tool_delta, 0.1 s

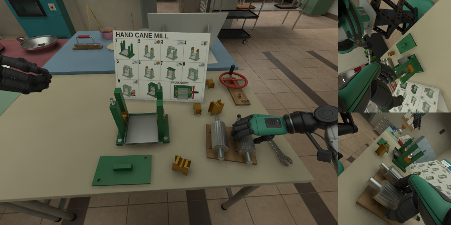R 274 459 291, -22 96 18, -96 -24 14, 49, tips 15 14 125, 21 77 125, 4 78 125, -12 77 122, -28 88 109. L -324 206 314, 39 58 72, -63 -40 67, 46, tips 14 -17 125, 21 -77 126, 3 -77 125, -12 -78 122, -28 -80 109. Base. Head -3 40. Camera 1295, 0 73 68, 100 -1 0

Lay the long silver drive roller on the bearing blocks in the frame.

R500500500500500500482t505550481i499473492m500487496r500493498l500498500 L500500500t500500500i500500500r500500500 B500500500
